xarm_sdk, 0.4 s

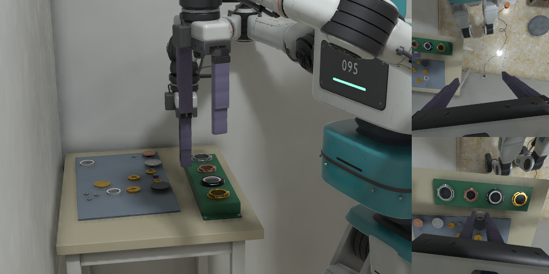R 323 -372 876, 1 1 -100, 33 94 1, 27. L 440 -16 1088, 0 0 -100, 0 100 0, 128. Base. Camera 902 1015 1414, -39 -87 -31, -91 42 -1
right.set_servo_cartesian([323.0, -372.3, 876.2, 179.5, 0.3, 160.8])
right.set_gripper_position(183)
left.set_servo_cartesian([440.3, -15.7, 1088.2, -179.9, 0.0, -179.9])
left.set_gripper_position(850)
base.move(0.0, 0.0, 0.0)

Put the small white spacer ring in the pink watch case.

right.set_servo_cartesian([266.9, -388.4, 874.8, 180.0, -0.2, 160.7])
right.set_gripper_position(170)
left.set_servo_cartesian([440.3, -15.8, 1088.2, -180.0, 0.0, -179.9])
